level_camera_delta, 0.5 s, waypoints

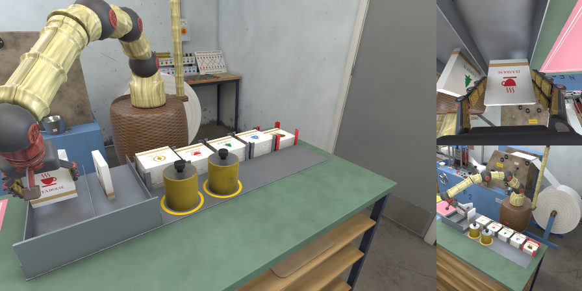R -438 360 526, -33 76 56, -86 0 -50, 103. Base. Camera 456, 0 43 90, 100 -1 0

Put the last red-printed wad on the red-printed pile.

R544376529515467476490 B500500500
